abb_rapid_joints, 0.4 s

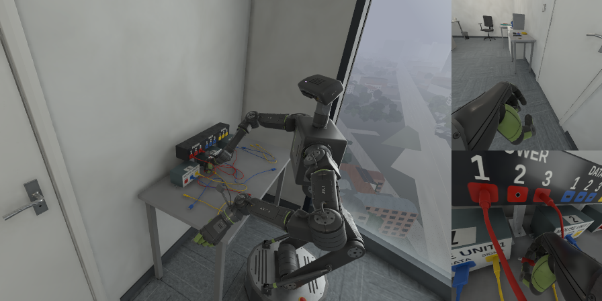R joints 82 29 -123 83 -143 65 -26, 598 -227 767, 36 18 -91, 46 -89 0, 1, tips 18 34 106, 19 56 108, 6 45 64, -10 43 57, -22 42 51. L joints 46 85 -67 122 20 -63 144, 477 427 912, 60 -22 -77, -34 -94 0, 12, tips 17 -28 106, 18 -66 108, 7 -44 74, -10 -41 66, -21 -39 60. Torso joints 407. Base. Camera 310 1043 1609, 11 -88 -46, -99 -15 5
T_ROB_R: MoveAbsJ [82.2,29.5,-122.7,83.0,-142.6,64.8,-25.6], vmax, fine, tool0;
T_ROB_R: g_MoveTo 0.9;
T_ROB_R: Set_thumb [17.5,34.4,106.1];
T_ROB_R: Set_index [19.0,56.0,108.5];
T_ROB_R: Set_middle [6.2,44.7,63.8];
T_ROB_R: Set_ring [-10.3,42.7,56.6];
T_ROB_R: Set_little [-21.6,41.8,51.5];
T_ROB_L: MoveAbsJ [45.6,84.7,-66.9,121.8,19.9,-63.2,144.1], vmax, fine, tool0;
T_ROB_L: g_MoveTo 11.7;
T_ROB_L: Set_thumb [17.3,-28.1,106.5];
T_ROB_L: Set_index [17.5,-65.9,107.6];
T_ROB_L: Set_middle [6.6,-43.8,73.7];
T_ROB_L: Set_ring [-9.6,-40.5,65.8];
T_ROB_L: Set_little [-21.5,-38.6,59.6];
Set_torso [407.4];
Set_base [0.0,0.0,0.0];

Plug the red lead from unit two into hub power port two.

T_ROB_R: MoveAbsJ [85.2,31.8,-122.1,88.4,-143.0,67.4,-24.7], vmax, fine, tool0;
T_ROB_R: g_MoveTo 0.3;
T_ROB_R: Set_thumb [18.5,42.4,102.2];
T_ROB_R: Set_index [20.1,46.9,103.6];
T_ROB_R: Set_middle [6.2,44.8,63.8];
T_ROB_R: Set_ring [-10.3,42.8,57.6];
T_ROB_R: Set_little [-21.1,41.0,52.0];
T_ROB_L: MoveAbsJ [45.5,84.7,-66.9,121.9,19.9,-63.2,144.1], vmax, fine, tool0;
T_ROB_L: Set_thumb [17.3,-27.9,106.5];
T_ROB_L: Set_index [17.5,-66.0,107.5];
T_ROB_L: Set_middle [6.6,-43.8,73.8];
T_ROB_L: Set_ring [-9.7,-40.2,65.3];
T_ROB_L: Set_little [-21.3,-38.6,59.6];
Set_base [-0.1,-0.2,0.0];
